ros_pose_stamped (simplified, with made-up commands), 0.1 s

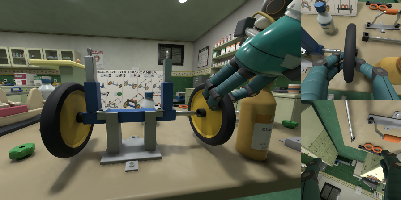R 610 -465 1135, 68 -28 -68, 0 93 -38, 126, tips 0 -75 146, 12 74 147, -12 74 147. L 396 -194 1039, 72 4 -70, 2 -100 -3, 2, tips 0 7 145, 12 -12 146, -12 -12 146. Base. Head -8 9. Camera 199 -13 1075, 98 -14 -15, -14 -99 0
right_pose: {position: {x: 0.6104, y: -0.4648, z: 1.1351}, orientation: {x: -0.069, y: 0.914, z: -0.179, w: 0.358}}
right_gripper: {position: 0.1261}
right_thumb: {thumb_x: 0.0000, thumb_y: -0.0749, thumb_z: 0.1456}
right_index: {index_x: 0.0115, index_y: 0.0737, index_z: 0.1467}
right_middle: {middle_x: -0.0115, middle_y: 0.0737, middle_z: 0.1467}
left_pose: {position: {x: 0.3958, y: -0.1938, z: 1.0386}, orientation: {x: -0.921, y: -0.003, z: -0.390, w: 0.019}}
left_gripper: {position: 0.0018}
left_thumb: {thumb_x: 0.0000, thumb_y: 0.0073, thumb_z: 0.1446}
left_index: {index_x: 0.0115, index_y: -0.0117, index_z: 0.1460}
left_middle: {middle_x: -0.0115, middle_y: -0.0116, middle_z: 0.1459}
base: {forward: 0.0000, left: 0.0000, turn_left: 0.000}
head: {pan: -0.138, tilt: 0.149}

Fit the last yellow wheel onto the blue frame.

right_pose: {position: {x: 0.6104, y: -0.4646, z: 1.1356}, orientation: {x: -0.069, y: 0.914, z: -0.179, w: 0.358}}
right_index: {index_x: 0.0115, index_y: 0.0736, index_z: 0.1468}
right_middle: {middle_x: -0.0115, middle_y: 0.0736, middle_z: 0.1468}
left_pose: {position: {x: 0.3956, y: -0.1877, z: 1.0387}, orientation: {x: -0.920, y: -0.004, z: -0.391, w: 0.021}}
left_gripper: {position: 0.0000}
left_thumb: {thumb_x: 0.0000, thumb_y: -0.0215, thumb_z: 0.1257}
left_index: {index_x: 0.0115, index_y: 0.0123, index_z: 0.1340}
left_middle: {middle_x: -0.0115, middle_y: 0.0113, middle_z: 0.1339}
